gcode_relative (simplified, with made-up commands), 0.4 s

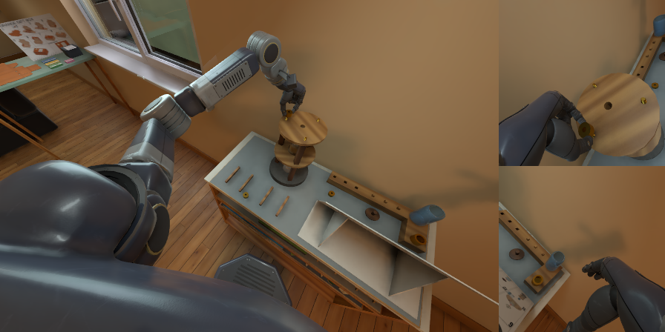R 392 -573 300, 0 0 -100, 100 0 0, 96, tips 15 -12 123, 21 106 124, 4 106 125, -13 107 122, -28 104 102. L 625 93 343, -1 0 -100, -74 68 1, 11, tips 15 -28 124, 15 -64 125, 7 -45 63, -10 -43 56, -22 -42 51. Base. Head 23 55. Camera 101 25 724, 53 23 -82, 39 -92 0

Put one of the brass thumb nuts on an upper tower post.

T1 G91 G1 X-0.1 Y0.4 Z0.2
T2 G91 G1 X-0.3 Y0.1 Z-2.1 A0.0 B0.0 C0.0 S0.0
